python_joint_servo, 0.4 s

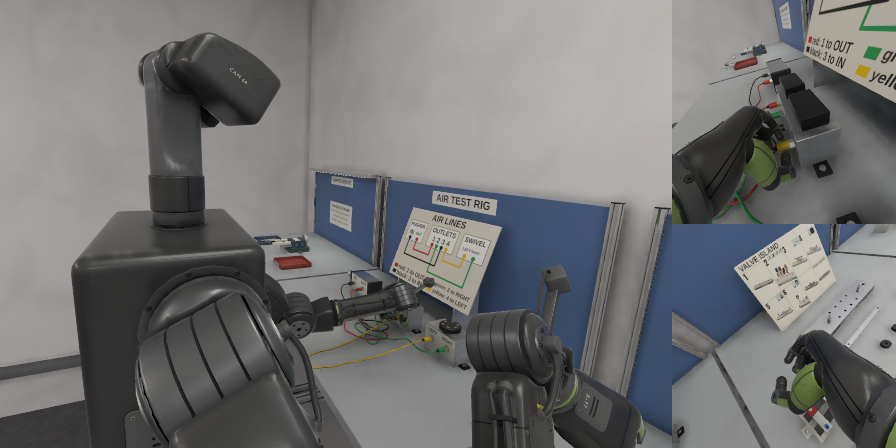R joints 24 39 -7 135 26 -102 108, 476 -267 222, 57 50 -66, 50 -84 -21, 12, tips 17 28 107, 17 67 108, 6 43 74, -10 40 66, -22 39 60. L joints 44 9 -18 57 -33 -83 108, 658 353 31, 44 18 -88, 3 -98 -18, 10, tips 17 -29 105, 18 -64 107, 7 -44 64, -10 -41 57, -22 -41 52. Torso joints 471. Base. Camera 10 -482 535, 43 88 -18, 90 -43 4
right.servo_j([0.418, 0.677, -0.115, 2.360, 0.450, -1.786, 1.881])
right.gripper.move(0.012)
right.move_thumb(0.017, 0.028, 0.107)
right.move_index(0.017, 0.067, 0.108)
right.move_middle(0.006, 0.043, 0.074)
right.move_ring(-0.010, 0.040, 0.066)
right.move_little(-0.022, 0.039, 0.060)
left.servo_j([0.770, 0.156, -0.310, 0.987, -0.568, -1.448, 1.886])
left.gripper.move(0.010)
left.move_thumb(0.017, -0.029, 0.105)
left.move_index(0.018, -0.064, 0.107)
left.move_middle(0.007, -0.044, 0.064)
left.move_ring(-0.010, -0.041, 0.057)
left.move_little(-0.022, -0.041, 0.052)
torso.move(0.471)
base.move(0.000, 0.000, 0.000)

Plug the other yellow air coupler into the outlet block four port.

right.move_thumb(0.017, 0.027, 0.106)
right.move_index(0.017, 0.067, 0.107)
right.move_little(-0.021, 0.039, 0.060)
left.servo_j([0.763, 0.160, -0.306, 1.029, -0.565, -1.476, 1.865])
left.gripper.move(0.013)
left.move_thumb(0.017, -0.028, 0.107)
left.move_index(0.018, -0.067, 0.107)
left.move_middle(0.007, -0.044, 0.074)
left.move_ring(-0.010, -0.040, 0.064)
left.move_little(-0.021, -0.040, 0.058)
base.move(0.000, 0.000, -0.001)
